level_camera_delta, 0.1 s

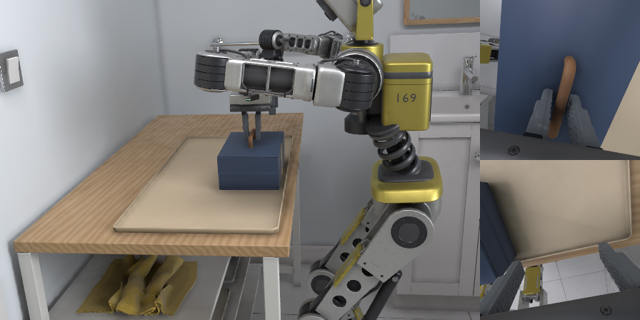R 86 388 1712, 0 100 0, 14 0 99, 92. L 14 414 1487, 0 100 -1, -99 0 14, 20. Base. Camera 534, -2 31 95, 100 5 0

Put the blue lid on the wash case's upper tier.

R500500500500500500500 L500485500500500500500 B500500500
